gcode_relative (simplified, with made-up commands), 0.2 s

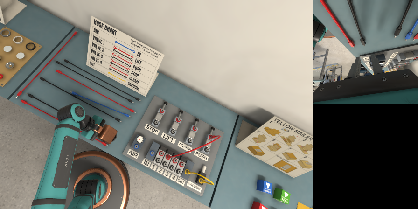R 367 127 75, 18 -62 -77, 96 29 0, 30. Base. Camera 369 -26 961, 33 9 -94, 68 -72 17

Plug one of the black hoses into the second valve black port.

G91 G1 X-0.7 Y0.4 Z-5.4
